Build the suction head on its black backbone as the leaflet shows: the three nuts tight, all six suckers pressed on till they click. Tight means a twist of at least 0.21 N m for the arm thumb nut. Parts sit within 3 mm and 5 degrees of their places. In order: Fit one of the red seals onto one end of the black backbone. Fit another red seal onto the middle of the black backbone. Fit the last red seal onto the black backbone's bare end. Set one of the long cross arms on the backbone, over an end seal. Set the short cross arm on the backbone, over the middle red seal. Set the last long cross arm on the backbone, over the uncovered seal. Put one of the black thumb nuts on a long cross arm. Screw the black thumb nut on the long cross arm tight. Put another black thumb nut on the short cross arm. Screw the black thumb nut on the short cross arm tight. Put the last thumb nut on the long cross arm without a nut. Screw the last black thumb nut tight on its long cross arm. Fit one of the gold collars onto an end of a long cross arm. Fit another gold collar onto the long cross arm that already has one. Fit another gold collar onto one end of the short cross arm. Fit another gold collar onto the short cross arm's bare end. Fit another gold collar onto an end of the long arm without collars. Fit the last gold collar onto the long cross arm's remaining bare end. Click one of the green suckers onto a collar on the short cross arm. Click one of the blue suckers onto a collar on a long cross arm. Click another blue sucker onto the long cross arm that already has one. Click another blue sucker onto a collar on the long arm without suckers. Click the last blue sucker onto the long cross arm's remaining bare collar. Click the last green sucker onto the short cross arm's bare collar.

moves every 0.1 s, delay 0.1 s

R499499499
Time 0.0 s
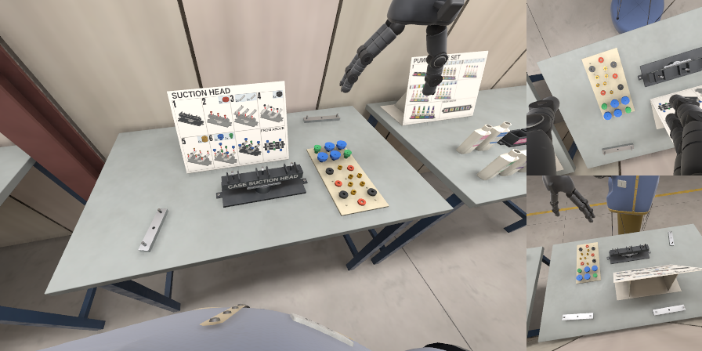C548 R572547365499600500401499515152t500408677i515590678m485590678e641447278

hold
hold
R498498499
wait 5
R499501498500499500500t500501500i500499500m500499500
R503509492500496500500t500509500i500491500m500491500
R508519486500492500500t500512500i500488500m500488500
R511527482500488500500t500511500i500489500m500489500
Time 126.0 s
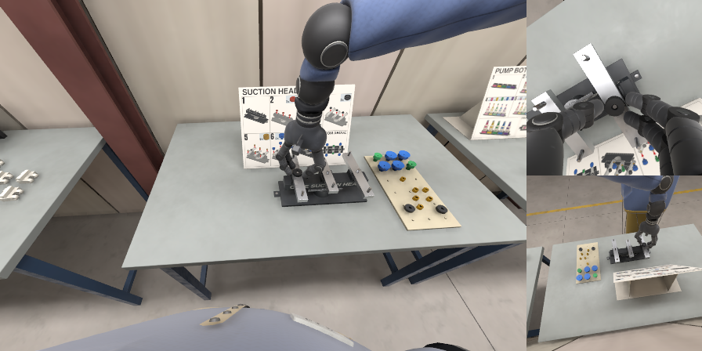C548 R529610356500600500405500531030t500473677i515525678m485525678e628488334

R499499500500450500500e499495497
R499499499500450499500
R498498500500450499500
R498499500500450500500e500496497
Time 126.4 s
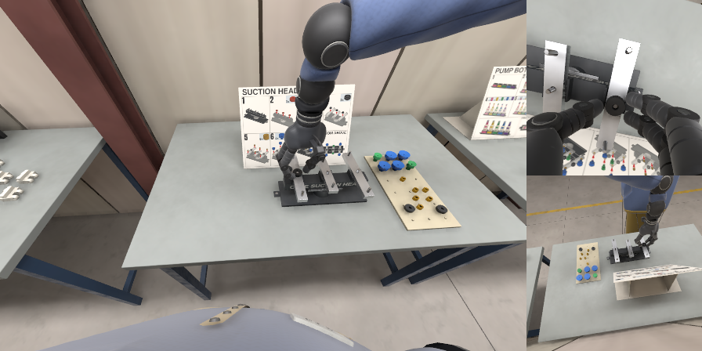C548 R529610356500600500409500459030t500473677i515525678m485525678e627485334

R499499500500451500500
R499499499500450500500e499495497
R498499499500450500500
R498499499500450499500e498495498
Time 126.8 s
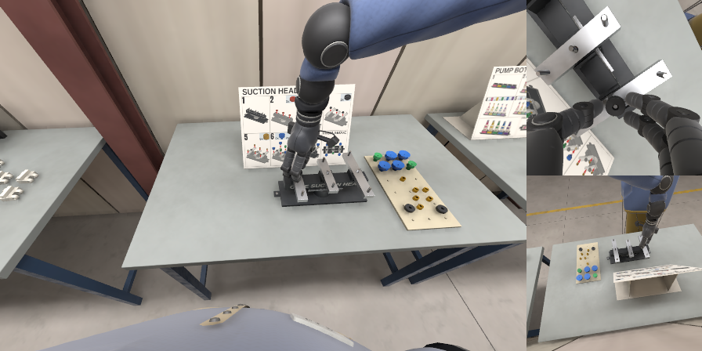C548 R528610356500600500459500409030t500473677i515525678m485525678e626482332

R499499499500450499500
R498498499500450500500e498494497
R498498499500451500500
R498498499500451500500e498494497
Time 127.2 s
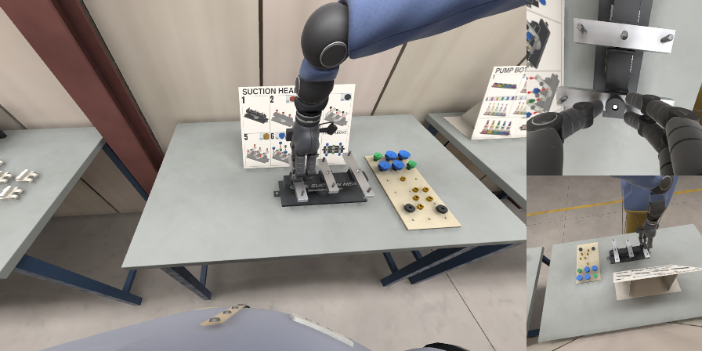C548 R528610356500600500530500405030t500473677i515525678m485525678e624479331

R498500499499450500500
R498499499500450500500e498495497
R498499499500450500500
R499498498500450500500e498494497
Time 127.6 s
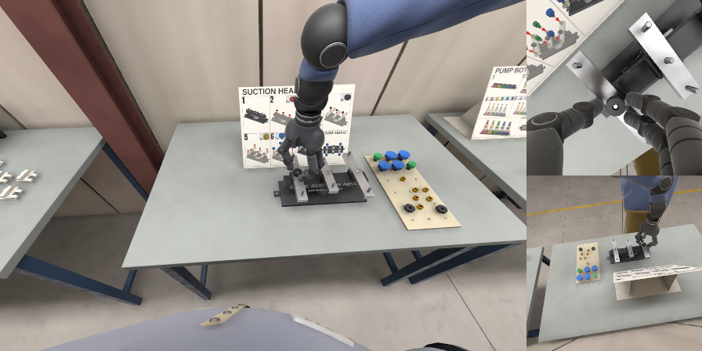C548 R528610356500600500586500449030t500473677i515525678m485525678e622476330

R499499498500450500500
R499499499500450500500e498494497
R499499499500450500500
R499499499500450500500e497494497
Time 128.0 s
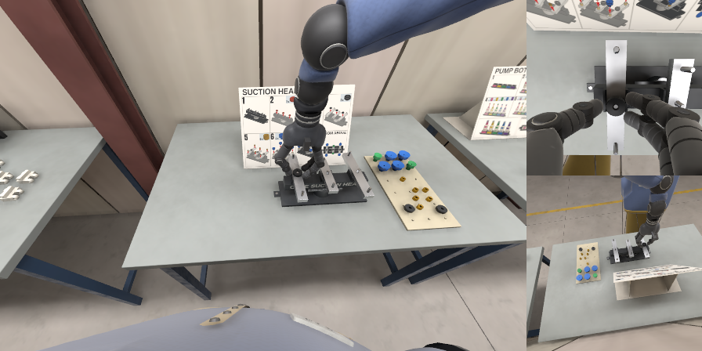C548 R528610356500600500598500519030t500473677i515525678m485525678e621474329

R499500498500450500500
R499500498500450500500
R500500498500450499500e497495497
R500500499500459499500
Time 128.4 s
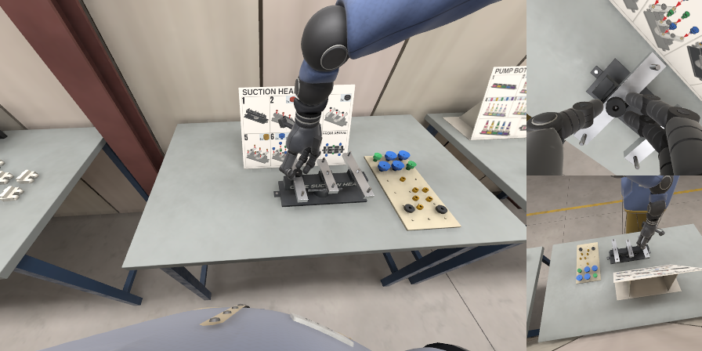C548 R528610356500600500560500580030t500473677i515525678m485525678e619471328

R499499499500473500500
R499498499500485500500t500505500i500496500m500496500
R499499499500492500500
R499499499t500505500i500496500m500496500
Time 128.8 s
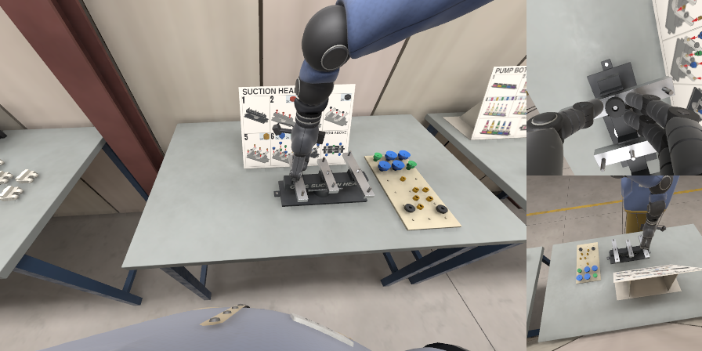C548 R528610356500600500527500596027t500475677i515524678m485524678e619470328

Rt500501500i500496500m500496500
Rt500499500i500496500m500495500
Ri500496500m500500501
Rt500504499i500499500m500499500
R498499499500510500500t500512496i500495498m500494497e500501501
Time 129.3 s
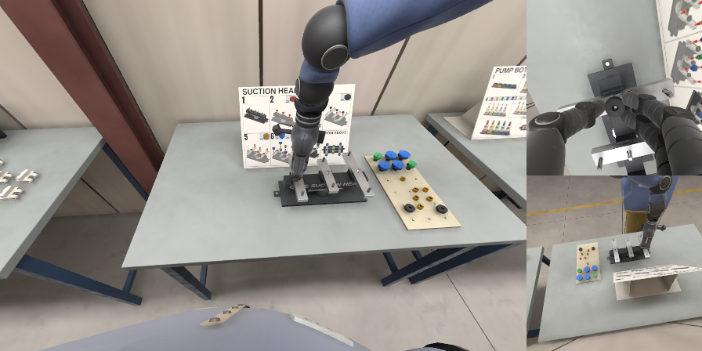C548 R528610356500600500526500597023t500475677i515520678m485521679e619470327

R498499499500529500500t500519493i500490496m500488495
R498499500500543500500t500520492i500487495m500486494e505507503
R498499500500548500500t500520491i500485494m500485494
R498499500500549500500t500523490i500483493m500483493
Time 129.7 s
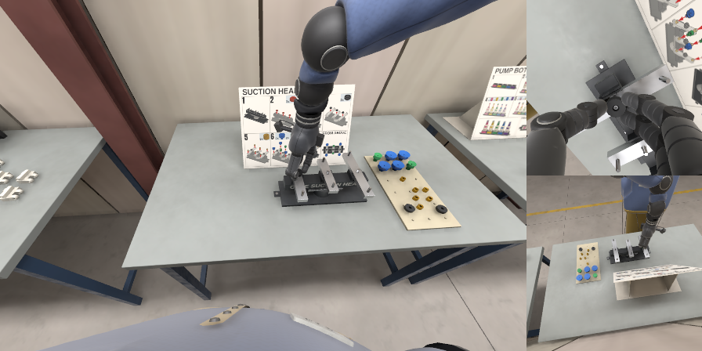C548 R528610356500600500565500576018t500479676i515519678m485519677e620472329

R499499501501550500500t500525488i500481492m500481492e506508503
R499498501501549500500
R499498500500548500500m500482493
R499498500500548500500e506508502
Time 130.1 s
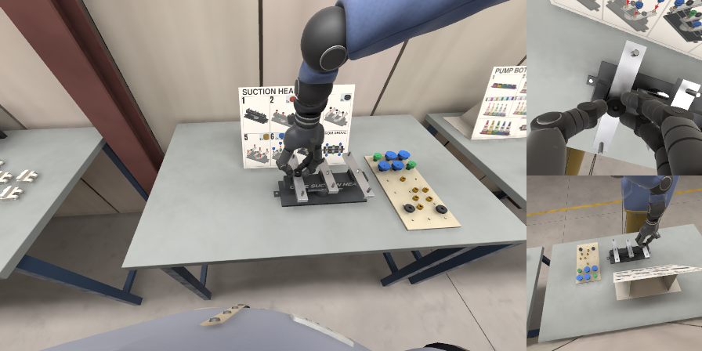C548 R528611356500600500599500515017t500479676i515519677m485519677e622476330

R499498500500549500500
R499498500501548500500e505507502
R500498500501548500500
R500498500500549500500e504507502
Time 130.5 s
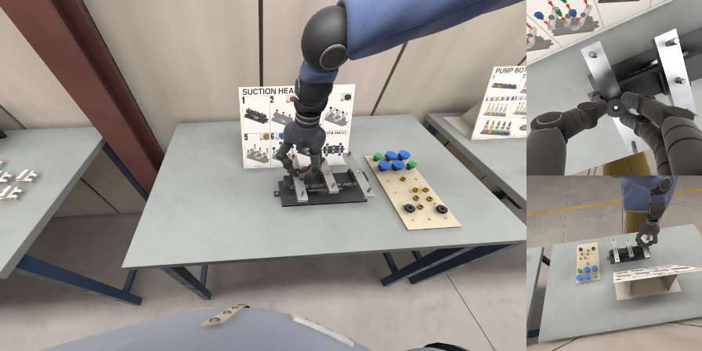C548 R528611356499600500585501447017t500479676i515519677m485519677e623478331

R500498500500549500500
R500498499500549500500
R500498499500549500500e504509502
R500498499500548500500
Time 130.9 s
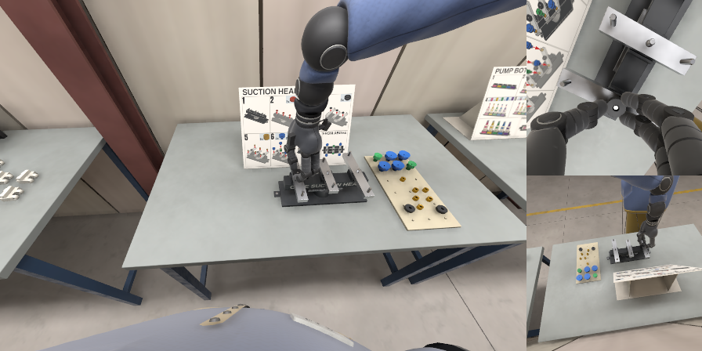C548 R528611356499600500529500404017t500479676i515519677m485519677e625481332

R499498499500548499500e504506502
R499498498500549500500
R499498498501549500500e504506501
R500498498501548500500
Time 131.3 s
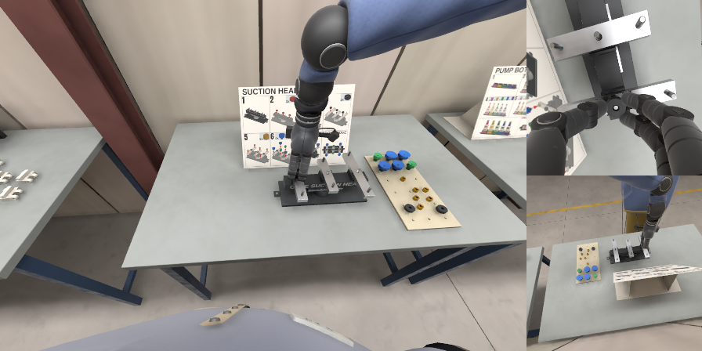C548 R529611356499600500459500409017t500479676i515519677m485518677e626484333

R499497498500548499500
R499498498500548500500e504507502
R498498498500542500500
R498497498500531500500
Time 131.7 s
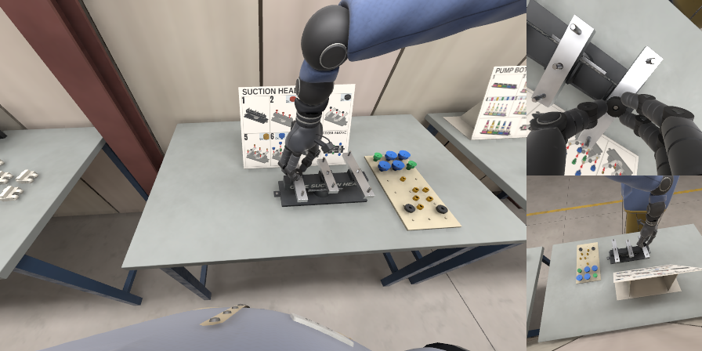C548 R529611356500600500410500456017t500479676i515519677m485519677e627486333

R498498499500522500500
R498498499500518500500e502502499
R498497499500518500500
R498497499501518500500
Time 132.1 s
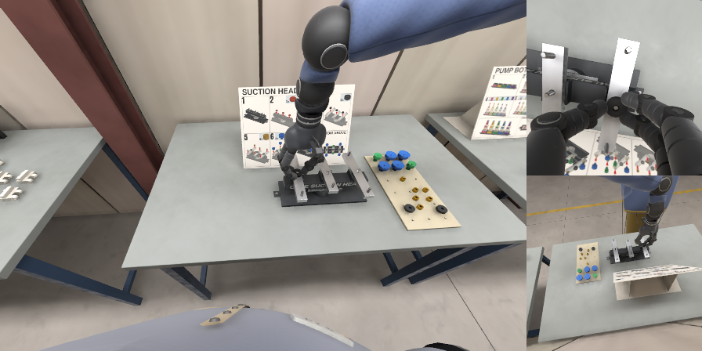C548 R529611356500600500401500487017t500479676i515519677m485519677e627487334

R498498499501518500500
R498497499500518500500
R498497499500518500500
R498498499500518500500e501501500
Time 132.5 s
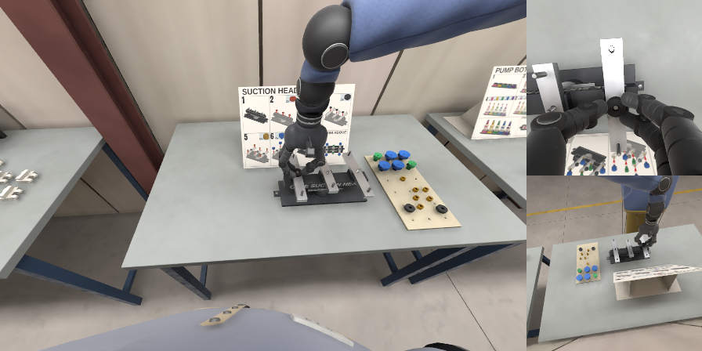C548 R529611356500600500401500514017t500479676i515519677m485518677e628488334

R498497499500518499500
R498497499500518499500
R498498499500518500500
R498497499501518500500
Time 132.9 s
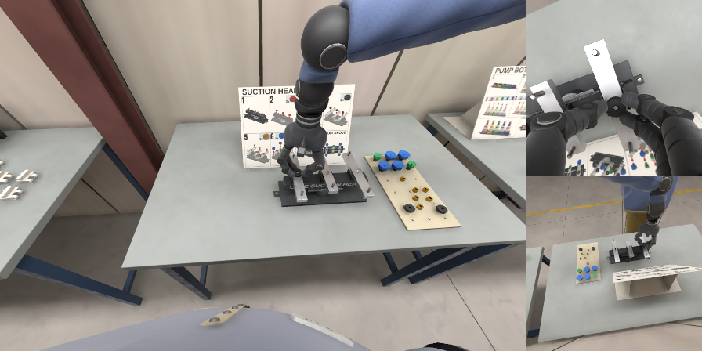C548 R529611356500600500408500539017t500479676i515519677m485518677e628489335

R498497499501518500500
R497498499500519500500
R498497500500516500500e502501499
R498497500500511500500
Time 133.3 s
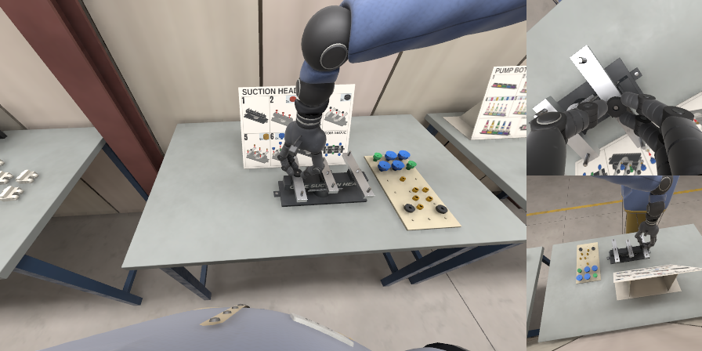C548 R529611356500600500421500562017t500479676i515518677m485519677e628490335

R498497500500508500500
R498497500500507500500
R498498500500506500500
R498498500500506500500
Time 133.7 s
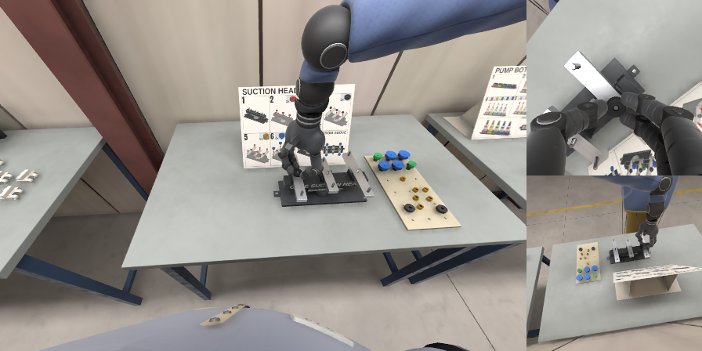C548 R529611356500600500429500570017t500479676i515518677m485519677e628490335

R498497500500507500500
R498497500500507500500
R498497500501506500500
R498497500501506500500
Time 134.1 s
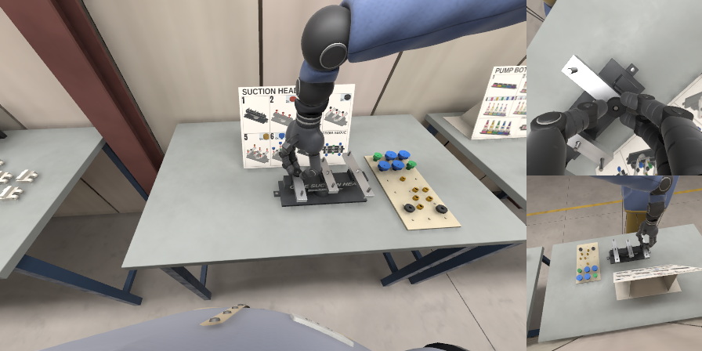C548 R529611355500600499435500576017t500479676i515518677m485519677e629491335

R499498500500507500500
R499498501500507500500
R499497501500509500500
R499497501500514500500e501500499
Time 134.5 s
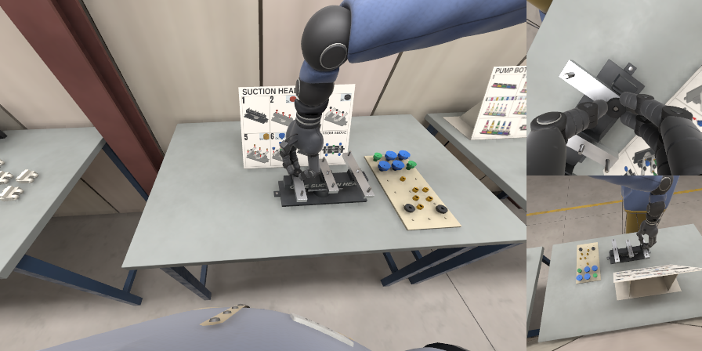C548 R528611355500600500442500582016t500479676i515516677m485520677e629491336

R499498501500515500500t500524489i500485493m500480492
R500498501501511500500
R500498501501508500500
R500497501500507500500
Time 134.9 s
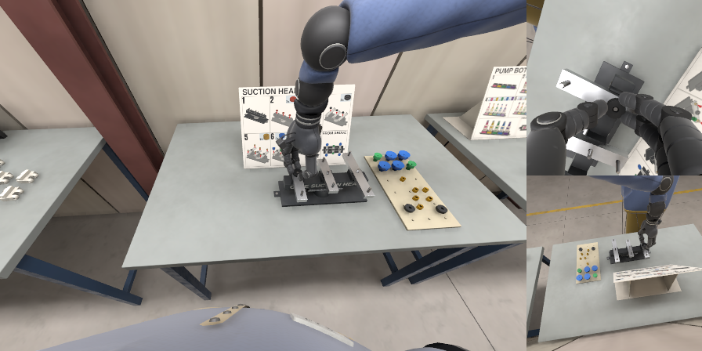C548 R528611355500600500457500590016t500479676i515516677m485520678e629491336

R499499499500499500500
hold
hold
hold
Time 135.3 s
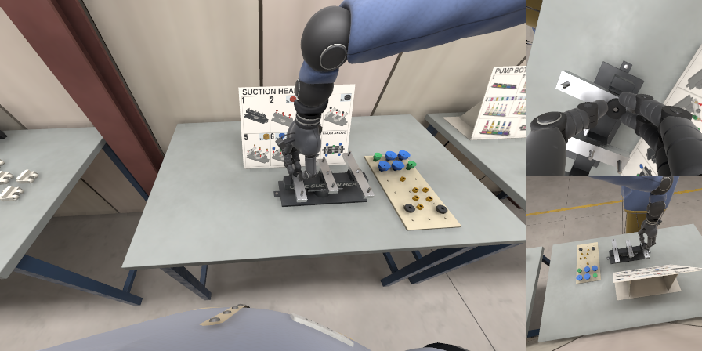C548 R528611355500600500457500590017t500479676i515516677m485520678e629492336

hold
Rt500518493i500489496m500484494
Rt500506498i500496499m500494499
Rt500499500i500501500m500501500
Rt500498500i500502500m500502500
Rt500497500i500503500m500503500
Rt500497500i500504500m500503500
hold
Rt500499500
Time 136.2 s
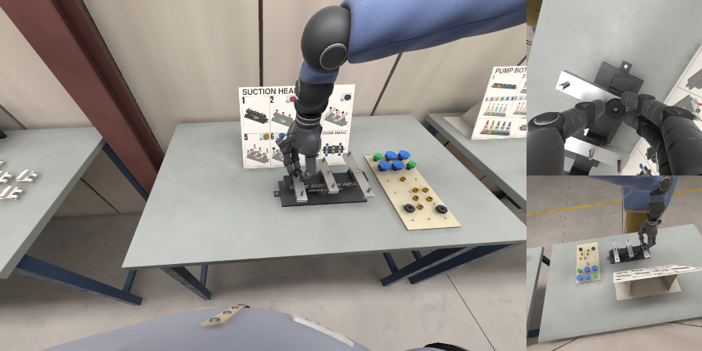C548 R528611355500600500457500590025t500475676i515520677m485524678e629492336

Ri500501499
hold
R499498499
R499492499
R500484499
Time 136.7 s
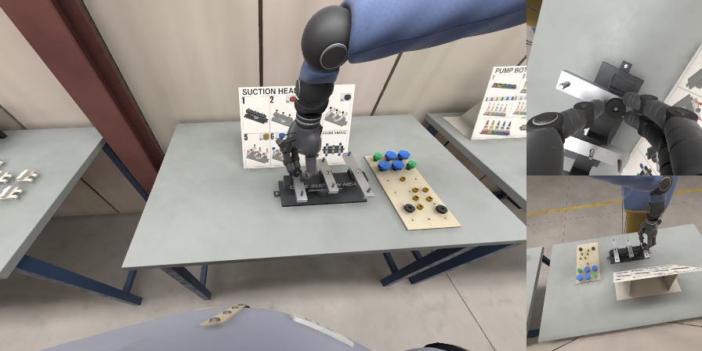C548 R528610355500600500457500590026t500474676i515521676m485525678e629491335

R504475498i500501501e506480484
R512470496t500499500i500503501e509466472
R530472493i500504501m500501500e524472463
R546479490t500498500i500503501e542489458
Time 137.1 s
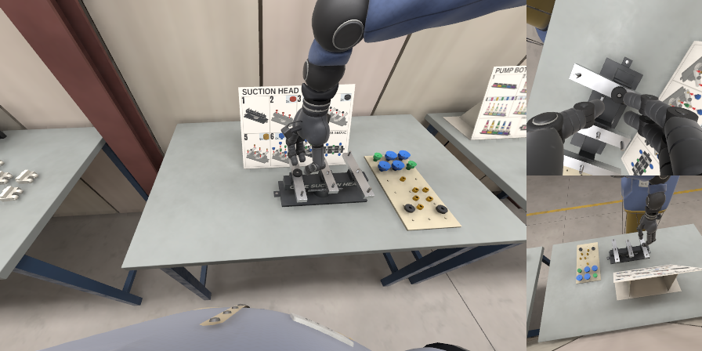C548 R535599354500600500457500590028t500474676i515523677m485525678e634480325

R557489489i500502501e551504457
R558496489e550511458
R557502488i500501500e547515459
R557504488e544518459
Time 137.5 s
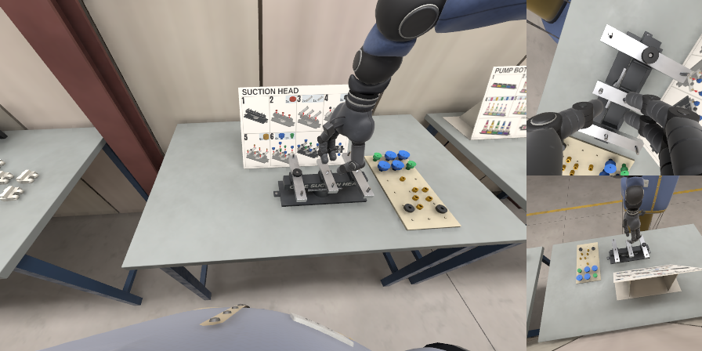C548 R559597350498600500457499590031t500473676i515525678m485526678e655483307

R557505487e542521458
R558506488e541522455
R558506488e539524454
R558507488e536526454
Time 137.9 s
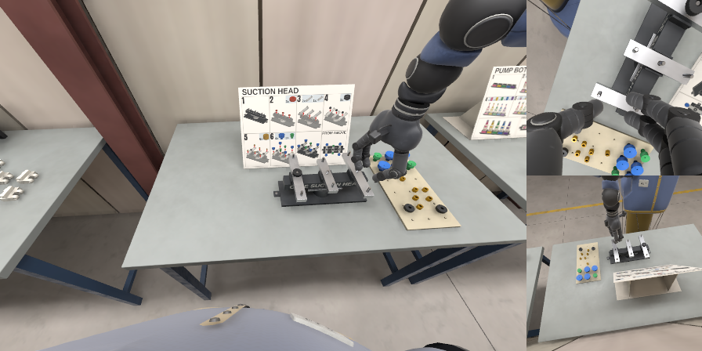C548 R584600345498600500457499590031t500472676i515526678m485526678e673492288

R557510488500500498500e532528456
R556514489e528528457
R553521489e522521459
R549528490e519522464
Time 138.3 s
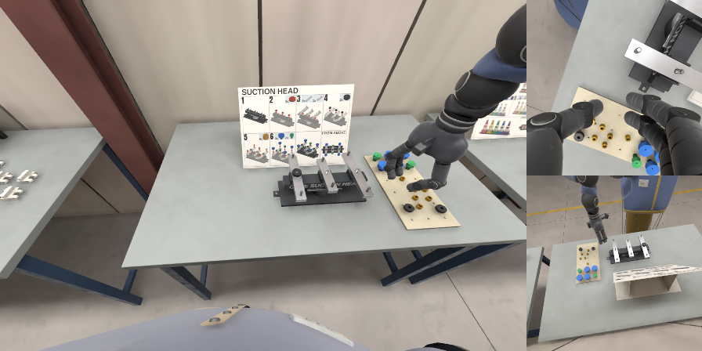C548 R607607341498600500457499590031t500472676i515526678m485526678e685503269

R539537491e516528475
R530543493e513532485
R517540496e509524493
R508532498
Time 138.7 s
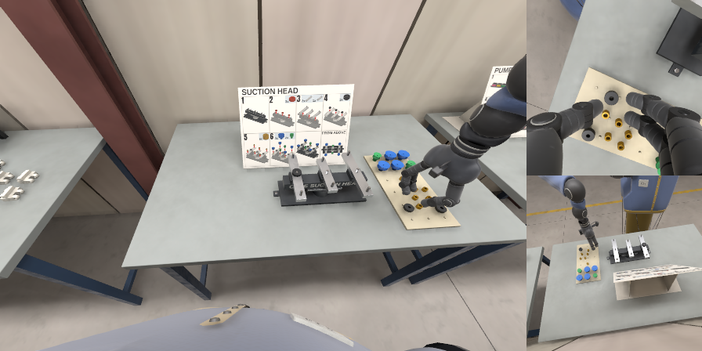C548 R621624339499600500457500590031t500472676i515526678m485526678e691513261

R501517499
R499505499
hold
hold
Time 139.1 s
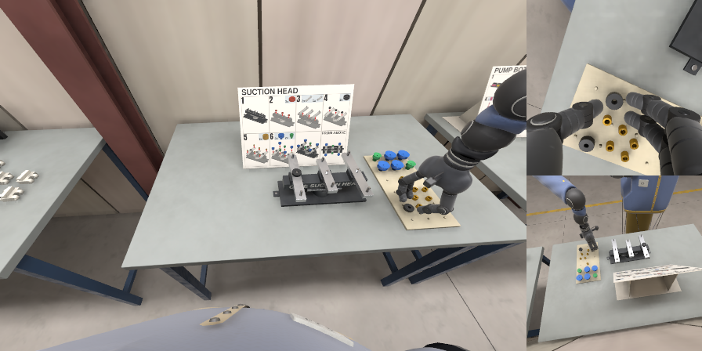C548 R622628339500600500457500590031t500472676i515526678m485526678e691515262

R499507499
R499514498
R499514498
R499508499
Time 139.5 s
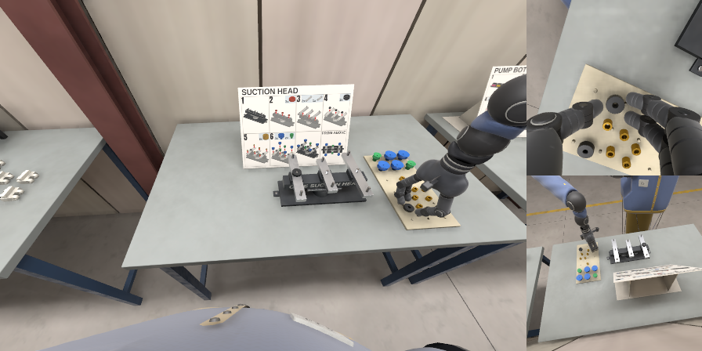C548 R622633338500600500457500590031t500472676i515526678m485526678e692517263

R499504499
R499501499
hold
hold
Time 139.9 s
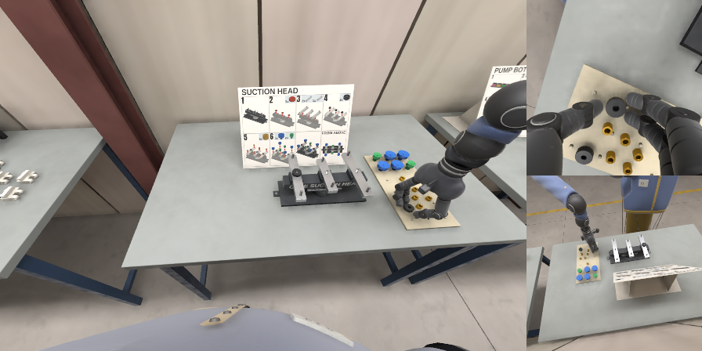C548 R622635338500600500457500590031t500472676i515526678m485526678e692518263

Rt500504500i500496500m500495500
hold
Ri500496500m500495500
Rt500504500i500496500m500495500
Ri500496500m500495500
Rt500499500i500496500m500499499
